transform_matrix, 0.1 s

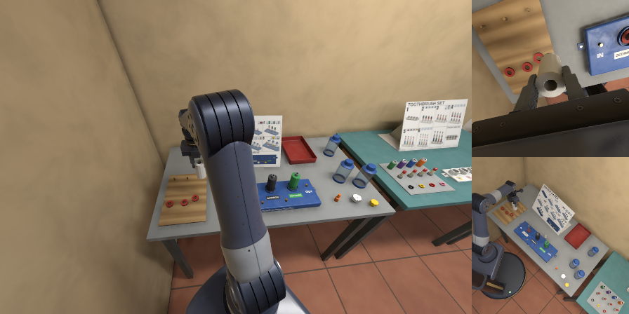R 517 -107 210, 1 0 -100, -53 -85 -1, 38. Base. Camera 6 101 731, 58 -46 -67, -63 -78 0
matrix: 0.846 -0.533 0.005 0.517 -0.533 -0.846 0.004 -0.107 0.002 -0.006 -1.000 0.210; gripper: 0.038
base: 0.000 0.000 0.000

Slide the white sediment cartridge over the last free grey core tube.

matrix: 0.846 -0.534 0.001 0.483 -0.534 -0.846 0.000 -0.148 0.001 0.000 -1.000 0.222; gripper: 0.000
